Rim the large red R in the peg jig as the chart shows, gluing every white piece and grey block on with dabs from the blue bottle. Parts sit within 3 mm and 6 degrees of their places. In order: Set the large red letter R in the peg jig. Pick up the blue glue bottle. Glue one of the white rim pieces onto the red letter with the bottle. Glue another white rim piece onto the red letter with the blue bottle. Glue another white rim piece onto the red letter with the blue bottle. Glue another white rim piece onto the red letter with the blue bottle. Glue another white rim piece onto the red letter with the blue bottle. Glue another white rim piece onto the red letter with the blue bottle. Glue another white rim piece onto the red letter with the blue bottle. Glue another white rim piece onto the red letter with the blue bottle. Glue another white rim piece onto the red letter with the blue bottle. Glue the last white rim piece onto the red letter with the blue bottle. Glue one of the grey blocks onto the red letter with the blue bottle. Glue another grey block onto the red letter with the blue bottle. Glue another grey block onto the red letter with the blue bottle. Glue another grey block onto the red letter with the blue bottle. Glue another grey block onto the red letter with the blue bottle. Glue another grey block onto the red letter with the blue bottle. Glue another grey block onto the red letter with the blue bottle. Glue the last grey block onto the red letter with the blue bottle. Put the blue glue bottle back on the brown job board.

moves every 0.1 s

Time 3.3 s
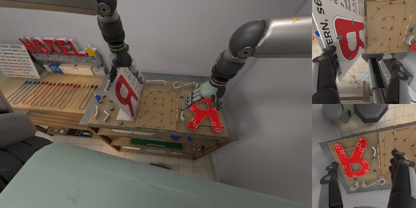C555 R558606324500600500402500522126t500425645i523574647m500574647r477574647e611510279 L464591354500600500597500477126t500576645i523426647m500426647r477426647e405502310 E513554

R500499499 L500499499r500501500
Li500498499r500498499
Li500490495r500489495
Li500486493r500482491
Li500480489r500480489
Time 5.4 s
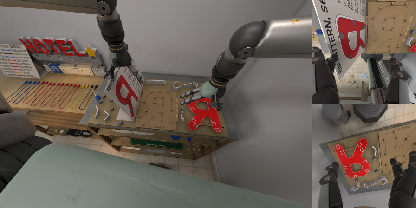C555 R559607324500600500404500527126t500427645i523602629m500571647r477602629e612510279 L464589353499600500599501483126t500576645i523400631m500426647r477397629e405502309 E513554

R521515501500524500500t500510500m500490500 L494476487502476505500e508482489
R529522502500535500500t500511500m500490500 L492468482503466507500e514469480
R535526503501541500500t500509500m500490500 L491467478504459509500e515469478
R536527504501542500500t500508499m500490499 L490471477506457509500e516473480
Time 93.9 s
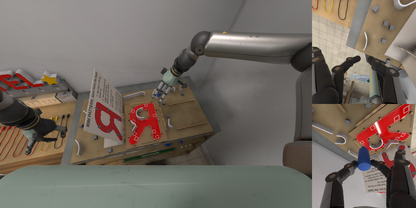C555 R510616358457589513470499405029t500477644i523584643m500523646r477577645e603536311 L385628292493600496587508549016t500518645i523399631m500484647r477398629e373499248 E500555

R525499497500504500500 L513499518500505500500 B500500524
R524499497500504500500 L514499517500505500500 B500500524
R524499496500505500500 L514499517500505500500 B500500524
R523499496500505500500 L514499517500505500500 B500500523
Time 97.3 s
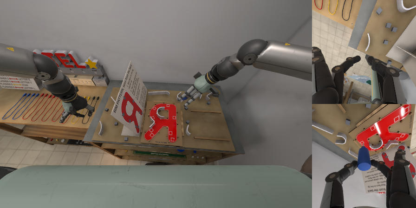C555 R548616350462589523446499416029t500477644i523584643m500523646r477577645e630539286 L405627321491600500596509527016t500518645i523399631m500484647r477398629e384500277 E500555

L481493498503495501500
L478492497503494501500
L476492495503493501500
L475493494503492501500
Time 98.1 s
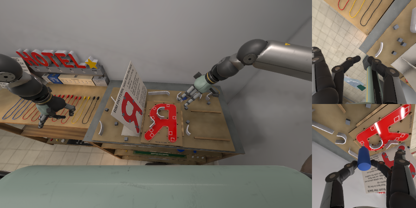C555 R548616350462589523446499416029t500477644i523584643m500523646r477577645e630539286 L384622317488599506587507549016t500518645i523399631m500484647r477398629e374501258 E500555

L477501485503490499500e483514474
L480504484503490498500e484516474
L483506484502491497500e485518476
L487509484501492497500e485522477
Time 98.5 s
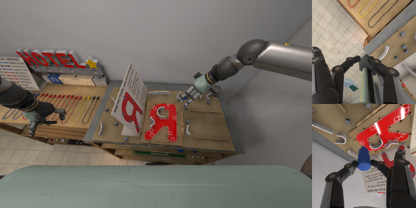C555 R548616350462589523446499416029t500477644i523584643m500523646r477577645e630539286 L375624311491599508579502562016t500518645i523399631m500484647r477398629e366508246 E500555

L491513484501492496500e485525478
L497516484501493495500e486528481
L502518486500494495500e487529485
L507520488499495494500e487534487
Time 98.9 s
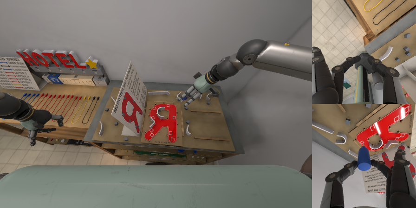C555 R548616351462589523446499416029t500477644i523584643m500523646r477577645e630539286 L373631305497600509571496570016t500518645i523399631m500484647r477398629e361519236 E500555

L511521491499497494500e488536490
L516522494499498494500e490535496
L520522496499500494500e491536498
L524521499499501494500e493535504
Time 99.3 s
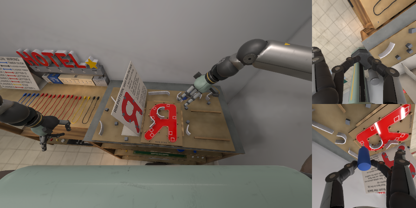C555 R548616351462589523446499416029t500477644i523584643m500523646r477577645e630539286 L379640302507600507569490572016t500518645i523399631m500484647r477398629e356534233 E500555

L527519501499503494500e495535508
L528518503498504495500e495534511
L529516505498506496500e497530517
L529514506498507497500e500526521
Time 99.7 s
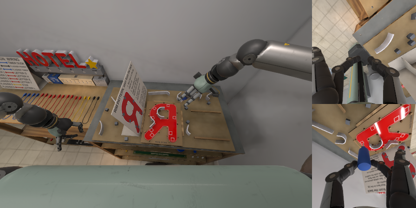C555 R548616351462589523446499416029t500477644i523584643m500523646r477577645e630539286 L391649304515599504572486568016t500518645i523399631m500484647r477398629e355548238 E500555

L527511507499507498500
L526508508499508499500
L524506509499509500500e503519526
L522504509499510501500e504513528
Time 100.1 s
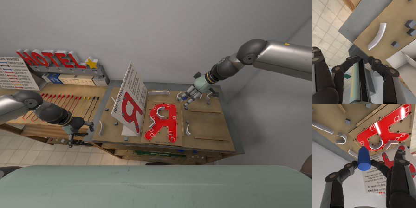C555 R548616350462589523446499416029t500477644i523584643m500523646r477577645e630539286 L403653307517599500580486559016t500518645i523399631m500484647r477398629e355557247 E500555

L519501510500510502500e505505529
L516500510500510503500e506503529
L513498509500509504500e507501528
L510498508500509504500e507501525
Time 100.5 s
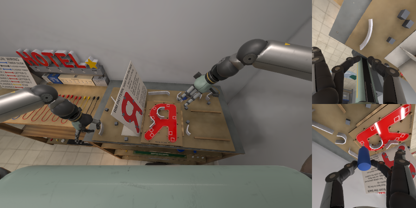C555 R548616350462589523446499416029t500477644i523584643m500523646r477577645e630539286 L409653312512599497588490547016t500518645i523399631m500484647r477398629e358558259 E500555

L507497508500509504500e507496524
L504496509500508505500e508496524
L502494509500507506500e508494523
L501494508500507506500e508494521
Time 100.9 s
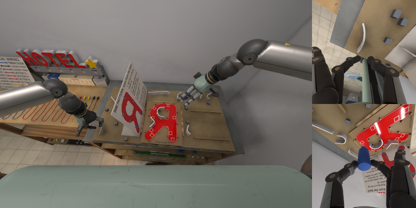C555 R548616350462589523446499416029t500477644i523584643m500523646r477577645e630539286 L411652316504600496594497535016t500518645i523399631m500484647r477398629e361556268 E500555

L500494507501506505500e507493517
L499494505501505505500e506490515
L498494506501504505500e506490514
L497494505501504504500e505493512
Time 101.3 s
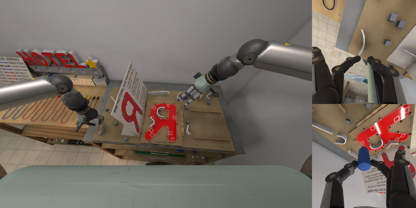C555 R548615350462589523446499416029t500477644i523584643m500523646r477577645e630539286 L410649319496600497596504528016t500518645i523399631m500484647r477398629e363552274 E500555

L497495504500503503500
L498496503500502503500
L499497501
L500498500501501501500
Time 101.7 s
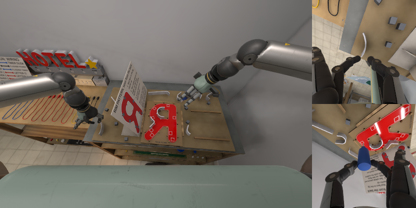C555 R548616350462589523446499416029t500477644i523584643m500523646r477577645e630539286 L409648321492600498597508524016t500518645i523399631m500484647r477398629e364551276 E500555

hold
L500499499
hold
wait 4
L500500499
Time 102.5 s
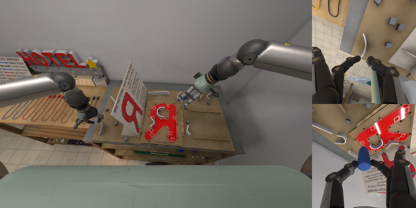C555 R548616350462589523446499416029t500477644i523584643m500523646r477577645e630539286 L409648321492600498597508524016t500518645i523399631m500484647r477398629e364551276 E500555

hold
hold
hold
R490503501500499499500 L500512498t500502500m500498500
R477507503499498498500 L499526498
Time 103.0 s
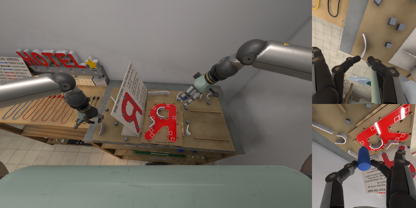C555 R546616351462590523446499416029t500477644i523584643m500523646r477577645e629539288 L409650321492600498597508524016t500518645i523399631m500484647r477398629e364552277 E500555

R462512507498497496500 L498531499e506507510
R451516510498496495500 L498528500e507507510
R444518510498495495500 L499516500500500500500e504506506
R442518509498494495500 L500505498
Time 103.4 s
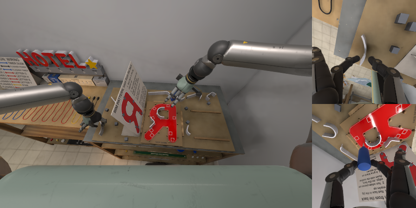C555 R527623355467593518451500413029t500477644i523584643m500523646r477577645e612539304 L409662321492600497597509524020t500519645i523399631m500482647r477398629e366555279 E500555

R443518509498494495500
R445518509498495495500
R448521508498495495500e434507526
R455524507498495496500
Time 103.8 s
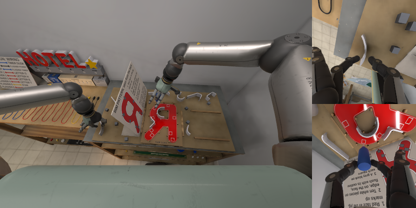C555 R503632360474596511459500409029t500477644i523584643m500523646r477577645e584541319 L409662321492600498597508524020t500520645i523399631m500482647r477398629e366555279 E500555

R473523504499497498500
R490521500
R500512499
hold
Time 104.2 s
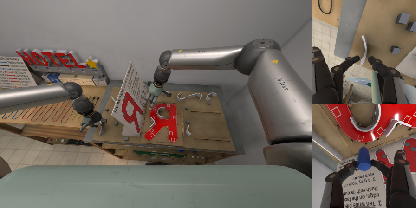C555 R496641361476597510461499408029t500477644i523584643m500523646r477577645e575546321 L409662321492600498597508524020t500520645i523399631m500482647r477398629e367555279 E500555

hold
hold
hold
hold
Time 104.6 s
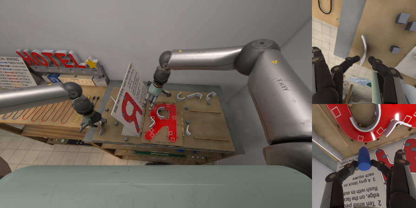C555 R496641361476596510461500408029t500477644i523584643m500523646r477577645e574546322 L409662321492600498597508524020t500520645i523399631m500482647r477398629e367555279 E500555

R501505500 L501503500
R501510500 L501506501500501501500
R500511500 L501510501
R500507499 L500512501500501500500
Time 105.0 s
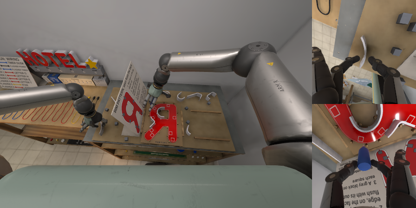C555 R495645362476596510461500408029t500477644i523584643m500523646r477577645e573548322 L409665322491600498597509523020t500520645i523399631m500482647r477398629e367556281 E500555

R501497499 L500513500
R501487497 L501512499
R498482490500500500500 L501509499
R494484482499500499500 L501506498
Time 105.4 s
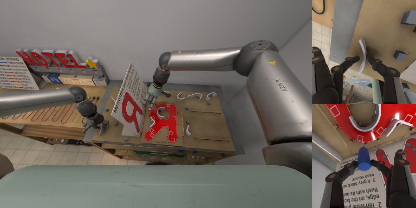C555 R495641360476596510461499408029t500477644i523584643m500523646r477577645e574546322 L409670322492600497597509522020t500520645i523399631m500482647r477398629e369559282 E500555

R492496479
R493508480 L500500499
R497509488500500499500
R500503496
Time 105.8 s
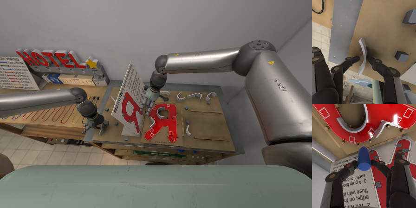C555 R492642353477597509461500408029t500477644i523584643m500523646r477577645e573547322 L409671322492600498597509522020t500520645i523399631m500482647r477398629e369559282 E500555

hold
hold
hold
hold
R501503498 L501499499t500496500i500498498m500504500
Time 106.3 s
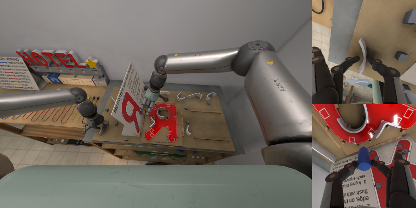C555 R492643353477597509461500408029t500477644i523584643m500523646r477577645e572547322 L409671322492600498597509522020t500520645i523399631m500482647r477398629e369559282 E500555

R502506497 Lt500494500m500506500
R502508497e499502501
R502506498 Lt500494500m500506500
R501497499 Lt500494500m500506500
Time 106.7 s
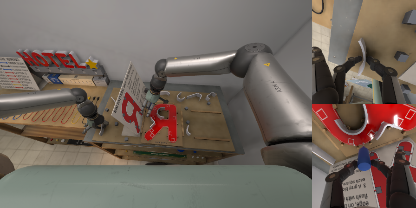C555 R492646353477597509461500408029t500477644i523584643m500523646r477577645e572549322 L409672322492600498597509522007t500513645i523400631m500489647r477398629e369559282 E500555

R501487497 Lt500494500m500506500
R501482490 Lt500494500m500506500
R502484482499500500500 Lt500498499m500504498
R503496478 Lt500495497i500500499m500509495r500503503
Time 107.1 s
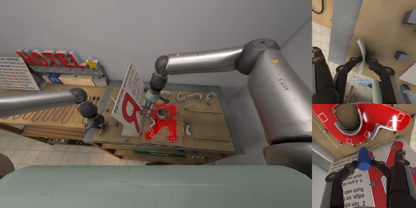C555 R492640348477597509461499408029t500477644i523584643m500523646r477577645e574546322 L409672322492600498597509522002t500511646i523400631m500491648r477398629e369559282 E500555

R502508480 Lt500494496i500504503m500511494r500506505
R502509487 Li500506505r500506505
Lt500493497i500506504m500511495r500506505
Li500504503m500511496r500506505
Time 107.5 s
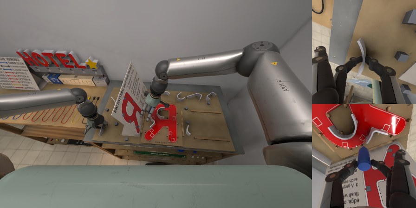C555 R493643344477597508461499408029t500477644i523584643m500523646r477577645e575547322 L409672322492600498597509522001t500510645i523408638m500492647r477404635e369559282 E500555

Li500503502r500507505
Li500505503r500507505
Li500503502r500506504
Li500503502r500506504
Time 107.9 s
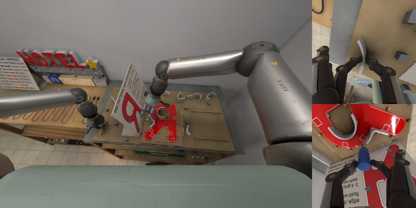C555 R493643344477597508461499408029t500477644i523584643m500523646r477577645e575547322 L409672322492600498597509522000t500510645i523412641m500492647r477412640e369559282 E500555

Li500503502r500504502
R500501499 L501492499i500502501
R500504499 L501479499
R500507499 L502465499r500503501
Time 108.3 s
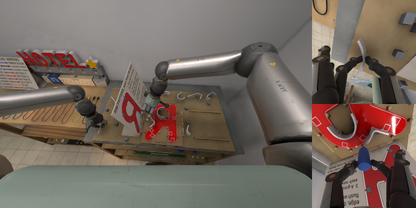C555 R492645344477597508461499408029t500477644i523584643m500523646r477577645e575548322 L409666322492600498597509522000t500510645i523415642m500492647r477416642e368558281 E500555

R500507498 L503455499500499500500i500501501r500504502
R501501498 L506448501501494500500
R502491499 L510444502501487500500i500501500m500511495r500504502
R502481500 L514440504501480500500i500497498e506455507
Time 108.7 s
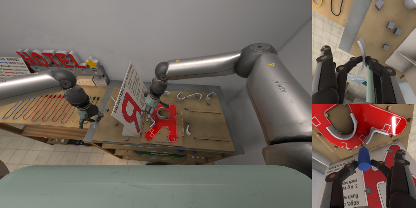C555 R492644344478597508461499408029t500477644i523584643m500523646r477577645e575548322 L412643323492600498593508535000t500510645i523416643m500492647r477420644e366551278 E500555

R501472499e501482499 L518437505502475500500e512441510
R509467494e510478496 L520429506502470500500e516435507
R525466485 L520429505502469499500e518442502
R540474474 L524435506501469499500e521448502
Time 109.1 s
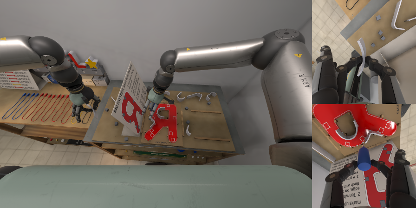C555 R499630339477597509461499408029t500477644i523584643m500523646r477577645e581539319 L419615325494600499570505571000t500510645i523414642m500492647r477421645e371525279 E500555

R551488467 L531439509501467499500e527449506
R550499468 L540447514502463499500e534454512
R538503475 L550460519502460498500e540461518
R522502486 L556476522501459497500e542475526
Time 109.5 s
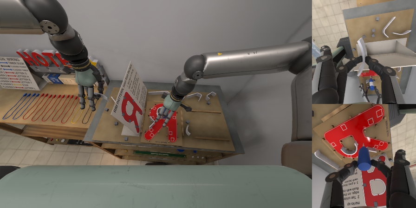C555 R516629328477597509461499408029t500477644i523584643m500523646r477577645e600538312 L437594332496600499522502598000t500510645i523414642m500492647r477421645e383506284 E500555

R509501494 L559489524501460497500e542489533
R501500498 L561500525500461496500e542501538
L561509524500460496500e542509538
L557521521500460497500e539518537
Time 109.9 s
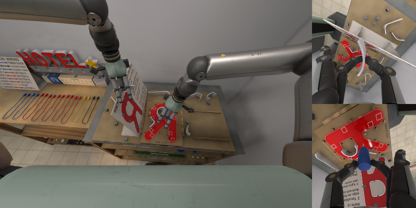C555 R518629326477597508461498408029t500477644i523584643m500523646r477577645e603538310 L465596343502600497463503593000t500510645i523414642m500492647r477421645e403504298 E500555

L550536518500461497500e534528536
L539549514500464497500e526535532
L527558510500468498500e519544529
L519564507499471499500e515551526
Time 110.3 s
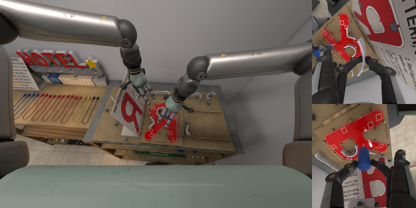C555 R517629326477597508461498408029t500477644i523584643m500523646r477577645e602538311 L481618349506600498422506562000t500510645i523414642m500492647r477421645e415518312 E500555

L515566506499472499500e515552522
L514566506500473499500e514549517
L514565505500474499500e518549514
L511555504500478499500e515540509
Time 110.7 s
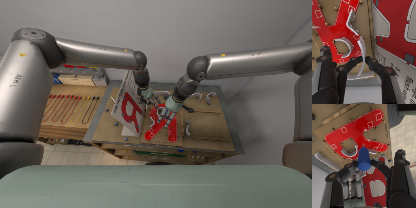C555 R518629326477597508461498408029t500477644i523584643m500523646r477577645e602538310 L488646351508600498404508527000t500510645i523414642m500492647r477421645e423539320 E500555

L508542502500483499500
L504525501500489499500
L501510500
hold
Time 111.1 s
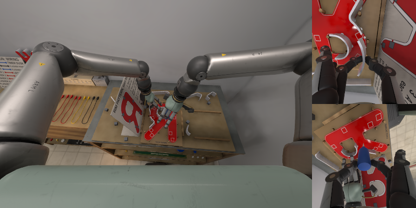C555 R517629326477597508461498408029t500477644i523584643m500523646r477577645e602538310 L490655352509600498401509514000t500510645i523414642m500492647r477421645e426548321 E500555

hold
hold
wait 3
R498499499 L498499499
hold
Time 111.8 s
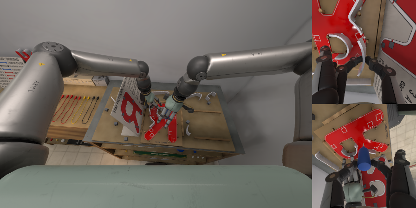C555 R517629326477597508461498408029t500477644i523584643m500523646r477577645e602538311 L490655352509600498401509514000t500510645i523413642m500492647r477421645e425548321 E500555

R499499499
hold
hold
L500508497500501498500
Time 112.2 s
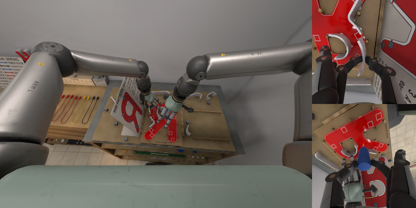C555 R517629326477597508461498408029t500477644i523584643m500523646r477577645e602538311 L490655352509600498401509514000t500510645i523413642m500492647r477421645e425548321 E500555

L500515496500502497500
L500517496500502497500
L500515497
L500515497
